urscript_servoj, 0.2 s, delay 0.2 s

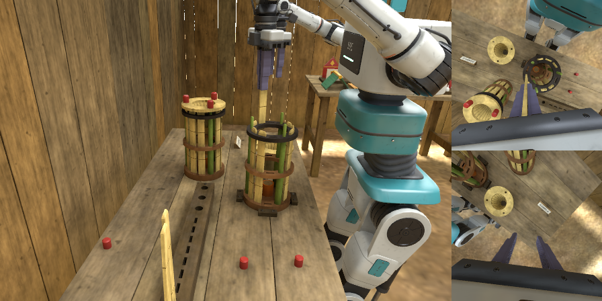R joints 118 90 -95 118 101 -110 -1, 321 -429 349, 0 0 -100, 51 -86 0, 54. L joints 126 3 -104 88 127 -81 -73, 381 -50 380, -1 -1 -100, -49 87 0, 5. Torso joints 389. Base. Camera 419 957 608, 7 -91 -41, -100 -8 2
servoj([2.0518, 1.5740, -1.6525, 2.0611, 1.7612, -1.9217, -0.0178]) # right
rq_move(148) # right
servoj([2.1964, 0.0577, -1.8177, 1.5409, 2.2240, -1.4202, -1.2718]) # left
rq_move(244) # left
set_torso([0.389])
set_base([0.000, 0.000, 0.0000])

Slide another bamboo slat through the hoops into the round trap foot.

servoj([2.0493, 1.5767, -1.6548, 2.0636, 1.7585, -1.9175, -0.0188]) # right
servoj([2.2425, 0.0544, -1.7821, 1.4778, 2.2703, -1.4959, -1.3011]) # left
rq_move(255) # left
set_torso([0.391])
